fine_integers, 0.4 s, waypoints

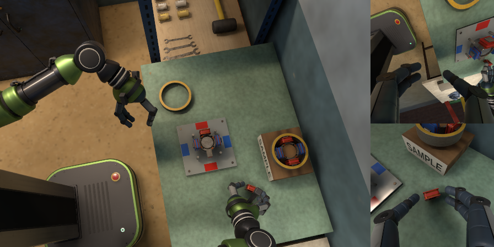R 683 -93 43, 50 40 -77, 69 -72 8, 50, tips 0 -34 145, 12 33 146, -12 33 146. L 389 166 134, 5 -49 -87, 92 -32 24, 42, tips 0 30 145, 12 -30 147, -12 -30 147. Base. Camera 468 -118 982, 6 28 -96, 98 -20 0
68255,-9311,4269,-25788,-10812,-9616,4987,0,-3402,14535,1151,3296,14635,-1152,3295,14635,38914,16552,13355,22201,14808,-3249,4240,0,2982,14547,1151,-2970,14654,-1152,-2967,14676,0,0,0

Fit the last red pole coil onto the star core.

68341,-9272,2813,-25844,-10795,-9626,5028,0,-3429,14538,1152,3258,14585,-1151,3257,14585,38909,16562,13358,22265,14833,-3160,4257,0,2975,14551,1152,-2965,14648,-1151,-3008,14666,35,6,4
